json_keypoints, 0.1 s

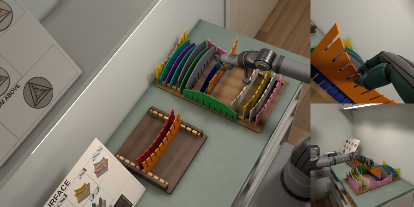R 506 -267 137, 37 -3 -93, 93 2 37, 0, tips 13 34 104, 18 46 105, 4 47 105. Base. Camera 10 623 1453, 40 -40 -83, -83 -55 -14
{"arm": {"points": [462.0, -263.2, 248.7, 496.6, -266.8, 133.4, 515.2, -266.4, 140.7], "thumb": [12.6, 34.0, 103.8], "index": [17.8, 46.1, 105.0], "middle": [3.6, 47.0, 104.6]}, "base": [0.0, 0.0, 0.000]}

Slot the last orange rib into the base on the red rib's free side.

{"arm": {"points": [479.4, -257.7, 316.8, 497.6, -262.1, 197.8, 517.1, -261.9, 202.5], "thumb": [13.7, 44.0, 99.9], "index": [17.2, 39.8, 102.7], "middle": [3.5, 43.9, 103.5]}}
